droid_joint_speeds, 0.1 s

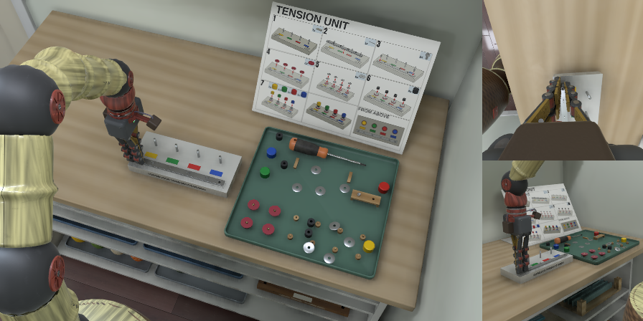R joints -33 12 30 96 1 43 -74, 481 296 55, -1 0 -100, 96 28 -1, 8. Torso joints 141. Camera 35 -401 1153, 44 35 -83, 60 -80 -3

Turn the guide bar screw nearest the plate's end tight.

[0.03, 0.03, -0.01, -0.03, 0.02, 0.01, 2.03, 0.95, 0.000]
